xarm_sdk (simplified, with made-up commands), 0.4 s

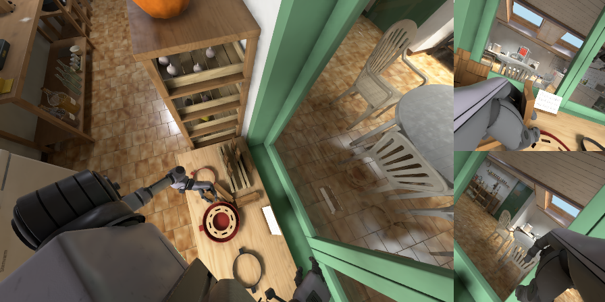R 269 -290 348, 47 -7 -88, 87 -12 47, 24, tips 15 20 124, 23 73 125, 5 44 75, -11 40 66, -27 38 60. L 202 136 144, -18 -88 -44, -95 27 -14, 5, tips 15 -30 123, 21 -56 124, 5 -45 62, -12 -43 55, -28 -40 51. Base. Head 43 68. Camera 202 39 1011, 27 26 -93, 68 -73 0
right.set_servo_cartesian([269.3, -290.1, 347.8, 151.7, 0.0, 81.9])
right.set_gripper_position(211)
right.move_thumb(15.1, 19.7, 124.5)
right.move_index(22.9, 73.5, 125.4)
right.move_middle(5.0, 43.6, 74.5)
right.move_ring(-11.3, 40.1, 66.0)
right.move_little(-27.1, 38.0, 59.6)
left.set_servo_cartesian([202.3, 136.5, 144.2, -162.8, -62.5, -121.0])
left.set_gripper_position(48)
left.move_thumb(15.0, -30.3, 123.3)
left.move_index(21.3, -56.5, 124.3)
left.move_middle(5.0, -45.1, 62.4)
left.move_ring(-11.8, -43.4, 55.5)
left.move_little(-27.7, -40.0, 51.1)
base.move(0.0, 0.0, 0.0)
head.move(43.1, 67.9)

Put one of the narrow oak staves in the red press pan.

right.set_gripper_position(213)
right.move_thumb(14.5, 19.3, 124.5)
right.move_index(22.7, 73.7, 125.5)
right.move_middle(5.0, 42.8, 74.6)
right.move_ring(-11.3, 40.8, 66.1)
right.move_little(-27.0, 38.2, 59.7)
left.set_servo_cartesian([202.2, 136.4, 144.4, -162.8, -62.5, -120.9])
left.set_gripper_position(0)
left.move_thumb(16.1, -37.8, 122.0)
left.move_index(20.2, -50.5, 122.5)
left.move_middle(5.0, -44.9, 62.8)
left.move_ring(-11.7, -43.4, 55.4)
left.move_little(-27.4, -39.6, 51.3)
base.move(-9.7, -21.1, -6.6)
